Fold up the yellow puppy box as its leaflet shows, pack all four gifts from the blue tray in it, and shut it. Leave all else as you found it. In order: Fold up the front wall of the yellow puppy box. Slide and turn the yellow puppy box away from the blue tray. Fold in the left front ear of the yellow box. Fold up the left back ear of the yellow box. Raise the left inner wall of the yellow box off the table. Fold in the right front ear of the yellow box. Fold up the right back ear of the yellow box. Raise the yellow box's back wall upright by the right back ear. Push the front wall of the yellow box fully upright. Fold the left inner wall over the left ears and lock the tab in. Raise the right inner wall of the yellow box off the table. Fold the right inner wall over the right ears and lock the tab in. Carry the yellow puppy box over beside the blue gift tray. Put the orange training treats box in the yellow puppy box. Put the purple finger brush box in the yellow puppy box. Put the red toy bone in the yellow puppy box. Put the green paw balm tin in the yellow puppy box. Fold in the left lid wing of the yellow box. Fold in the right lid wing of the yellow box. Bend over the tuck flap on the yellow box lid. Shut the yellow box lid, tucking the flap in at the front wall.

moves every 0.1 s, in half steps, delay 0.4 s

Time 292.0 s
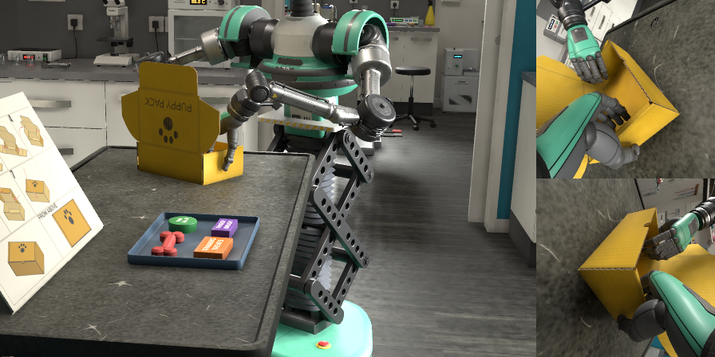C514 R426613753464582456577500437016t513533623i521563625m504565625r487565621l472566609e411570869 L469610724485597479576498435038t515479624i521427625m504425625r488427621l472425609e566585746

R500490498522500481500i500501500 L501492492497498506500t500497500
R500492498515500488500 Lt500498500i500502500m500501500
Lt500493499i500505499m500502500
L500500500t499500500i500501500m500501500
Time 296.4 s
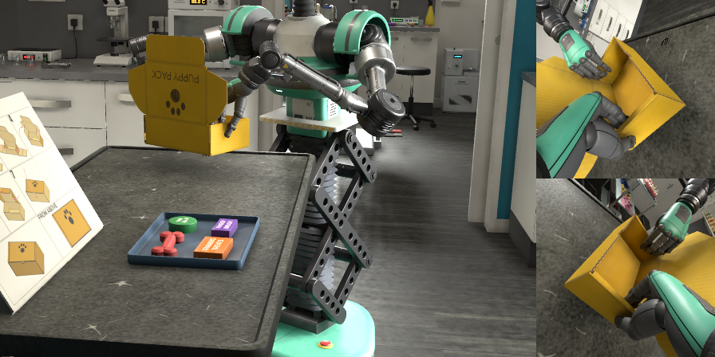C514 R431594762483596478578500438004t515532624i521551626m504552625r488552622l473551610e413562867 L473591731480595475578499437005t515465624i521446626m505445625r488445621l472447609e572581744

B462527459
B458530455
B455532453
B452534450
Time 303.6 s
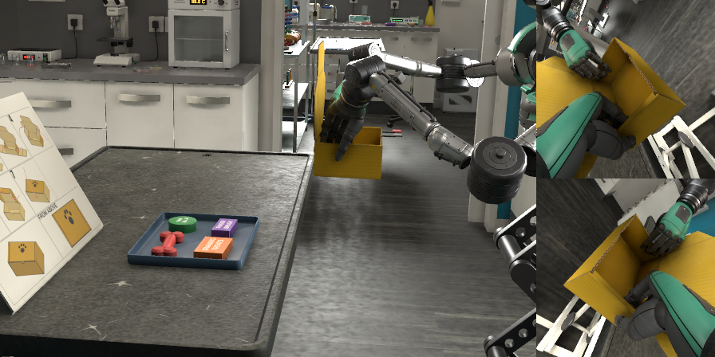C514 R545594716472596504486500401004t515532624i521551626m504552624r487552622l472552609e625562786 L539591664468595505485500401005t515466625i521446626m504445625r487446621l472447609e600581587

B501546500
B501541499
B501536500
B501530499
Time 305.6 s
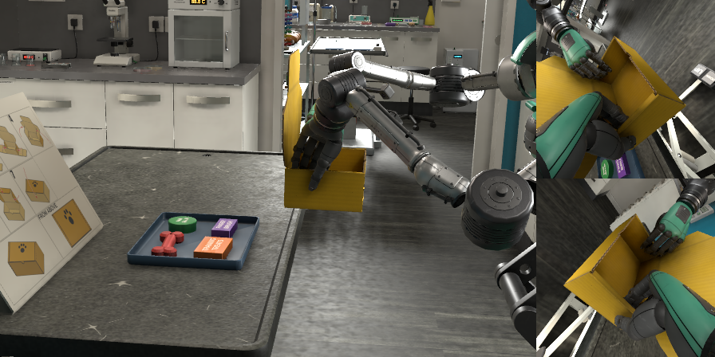C514 R527594658472596504486500401004t515532624i521551626m504552624r487552622l472552609e609562729 L521591606468595504485500401005t515466625i521446626m504445625r487446621l472447609e583581530

B533569500
B534569500
B534569500
B534568500
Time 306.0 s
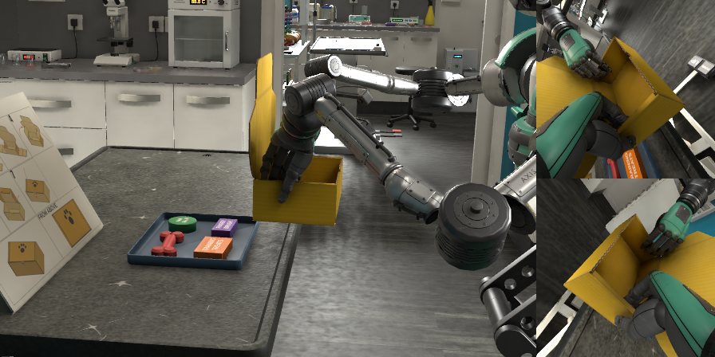C514 R510594632472596504486500401004t515532624i521551626m504552624r487552622l472552609e591562701 L504591580468595504485500401005t515466625i521446626m504445625r487446621l472447609e565581502

B533567500
B531565500
B529561501
B527556501
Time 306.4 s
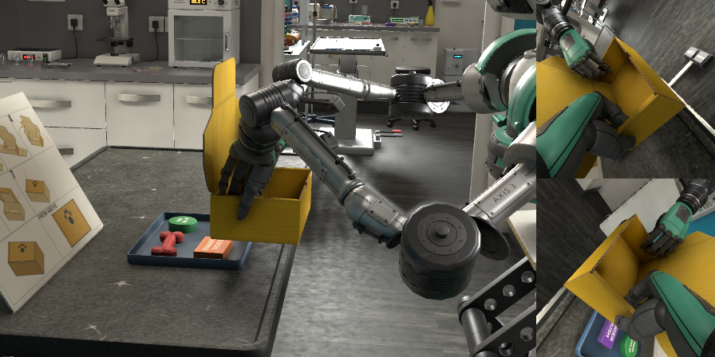C514 R495594609472596504486500401004t515532624i521551626m504552624r487552622l472552609e578562682 L489591558468595504485500401005t515466625i521446626m504445625r487446621l472447609e552581483

Lt500483494i499508497r501503499l502503499 B525551500
B522545499
B519538500
B516531501
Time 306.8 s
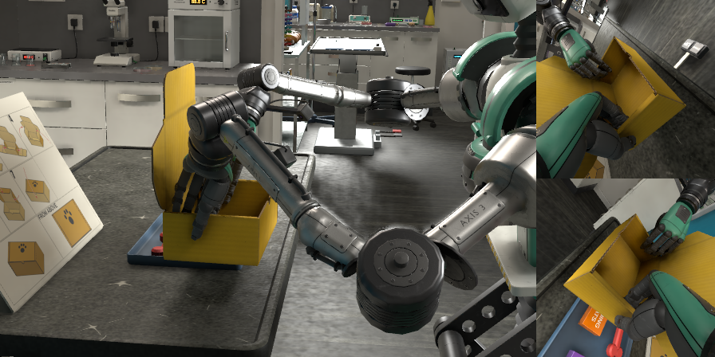C514 R479594585472596504486500401004t515532624i521551626m504552624r487552622l472552609e562562658 L474591533468595505485500401005t515466625i521446626m504445625r487446621l472447609e537581458

B512523500
B507516500
B503507500
hold
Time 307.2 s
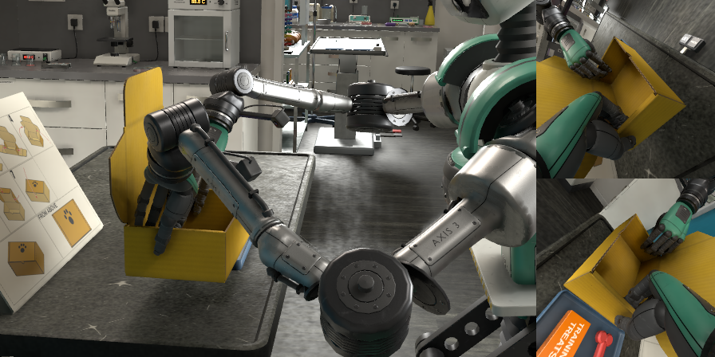C514 R468594568473596504486500401004t515532624i521551626m504552624r487552622l472552609e549562638 L462591516468595505485500401005t515466624i520446626m504445625r488446621l472447609e523581438

Rr500498499l501500500
hold
hold
hold
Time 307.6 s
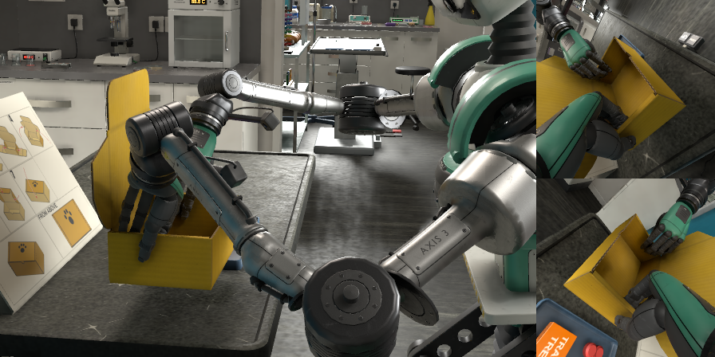C514 R465594564473596504486501401004t515532624i521551626m504552624r487552622l472552609e546562634 L459591512469595505485500401005t515466624i520446626m504445625r488446621l472447609e521581434

hold
hold
hold
R499524494 L503522494500498500500
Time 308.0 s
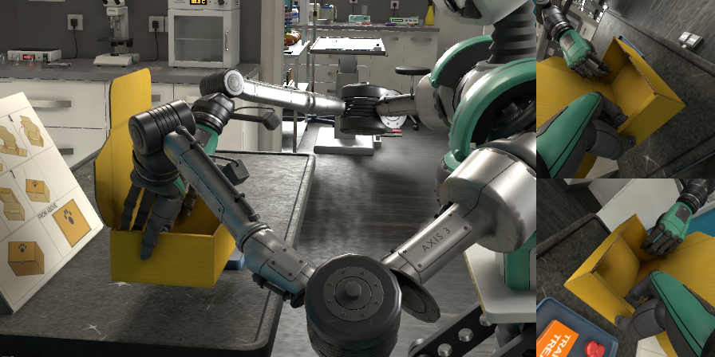C514 R465594565472596504486500401004t515532624i521551626m504552624r487552622l473552609e547562634 L460591513468595504485500401005t515466624i520446626m504445625r488446621l472448609e521581435

R498548484500498500500 L504548483
R499564478 L503564477500496500500
R500558480500498500500 L502560480
R499552488t501520493l499500500 L503552488
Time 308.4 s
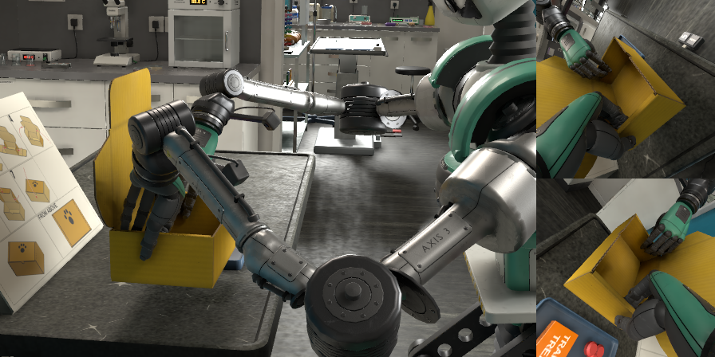C514 R465595564472596504486500401004t515532624i521551626m504552625r487552622l473552609e547562634 L460592513468595504485500401005t515466624i520446626m504445625r488446621l472448609e521582434

R500542496t500515495i499492497m500497499 L504542496t501487496i500505498l501502499
R500522500t500505499i500497499m500499500r500499500l500499500 L502524500t500496499i500502500m500501500r500501500l500501500
Rt500499500i500501500m500501500r500501500l501500500 Lt500501500i500499500m500499500r500499500l500499500
R502502502500500500500i500502501m500502500r500502500l500501500 Lt500501500i500499500m500498500r500498500l500498500
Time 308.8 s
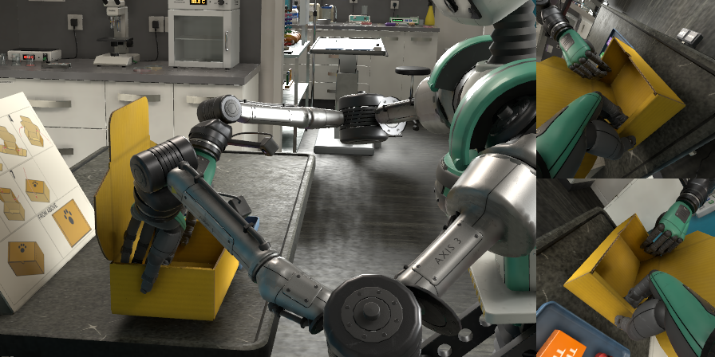C514 R465608561473596504487500401004t515532624i521551626m504552624r487552622l473552609e546567632 L460604509468595504487499401005t515466624i520446626m504445625r488446621l472448609e527586431

Rt501499500i500504501m500502500r500503500l500503500 Lt500501500i500498500m500498500r500498500l500498500
Rt501498500i500507502m500503500r500503500l500503500 Lt500502500i500498500m500497500r500497500l500497500
Rt501495500i500509501m500507500r500507500l500506500 Lt500505500i500493500m500493500r500493500l500494500
Rt500493500i500517498m500511501r500511500l500511500 Lt500507500i500490500m500491500r500491500l500487500
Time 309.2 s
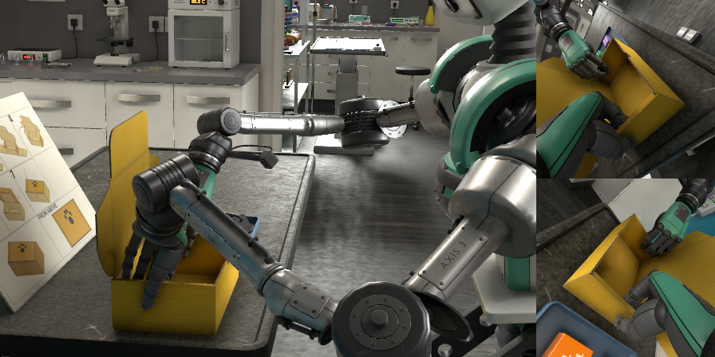C514 R465610561472596504487500401007t515530625i521551626m504553625r487553622l473553610e546568632 L461607509468595504487500401008t515468625i521444626m504444626r488445621l472447609e528587430

Rt500497500i500512499r501509500l499511500 Lt500504500r500492500
Rt500501500i500507498r501506500l501507500 Lt500501500l500492500
Rt500503500i500501499m500502500l500504500 Ll501497500
hold
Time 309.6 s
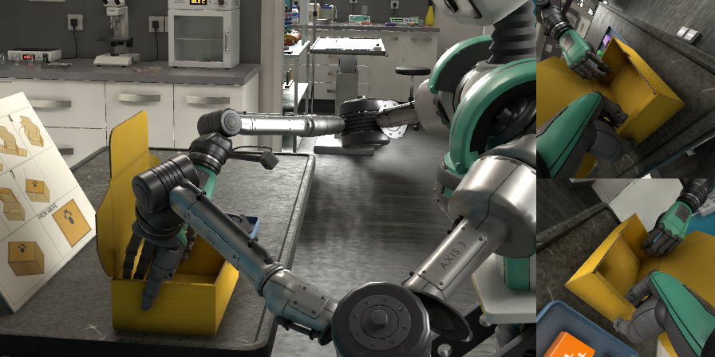C514 R466611561472596504487500401020t515525625i521561628m504561625r487561622l472560610e547568632 L461607509468595504487500401020t515472625i521438626m504437626r488438621l472439609e528587430

R500492500t499500500i500501500m500502500r500502500l500503500 L500492500m500499500r500499500l501499500
R500456500t500494500i500507500m500508500r500507500l500508500 L500456500t500506500i500494500m500493500r500493500l500493500
R503420506t500498500i500502500m500502500r500502500l500503500 L500422496500498498500t500508500i500491500m500491500r500491500l500491500
R520414534t500494500i500505500m500506500r500505500l500506500 L504424479501490494500
R536436562500502500500t500490500i500509500m500509500r500509500l500509500e541468539 L507456461502480486500i500497499
